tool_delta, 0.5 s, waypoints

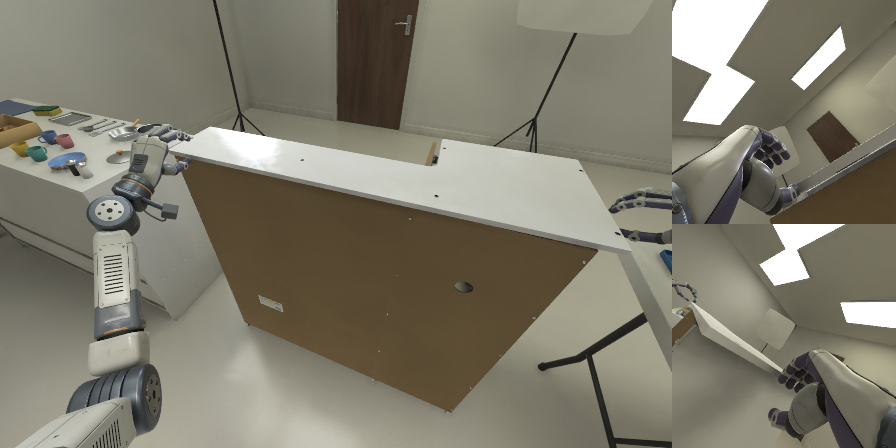R 574 360 421, -49 60 63, -37 -80 48, 36, tips 15 21 125, 21 72 125, 4 72 125, -13 73 122, -28 75 110. L -361 300 613, 20 31 93, -6 95 -30, 36, tips 15 -21 124, 21 -72 125, 4 -72 125, -12 -73 122, -27 -75 109. Base. Head 1 41. Camera 566, 0 66 75, 100 0 0

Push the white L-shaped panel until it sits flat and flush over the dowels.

R510492496506502498499t500500499i500499500m500500500r500500500l500500500 L500497499500501500499t499500500i500500500m500500500r500500500l500500500 B500500500
